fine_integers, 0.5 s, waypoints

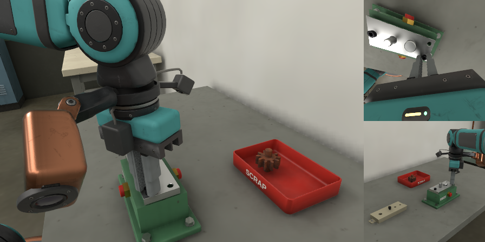R 380 -353 90, 0 -1 -100, 38 -93 1, 13. Camera 279 -635 323, 47 78 -42, 84 -54 -7
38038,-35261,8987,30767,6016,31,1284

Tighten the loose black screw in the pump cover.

38050,-35275,8960,29917,-9460,-29,0
